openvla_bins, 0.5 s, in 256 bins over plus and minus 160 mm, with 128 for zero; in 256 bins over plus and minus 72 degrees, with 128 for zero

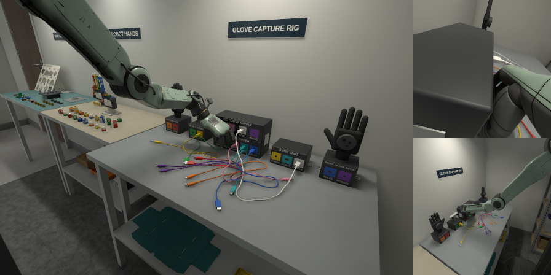R 90 30 1014, 26 77 58, 70 26 -66, 15, tips 19 32 128, 23 80 130, 8 53 80, -13 50 73. Base. Camera 467, 1 -92 -40

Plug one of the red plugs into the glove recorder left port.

124 114 116 128 122 126 30 129 129 128 128 127 128 128 127 133 128 127 131 128 128 128
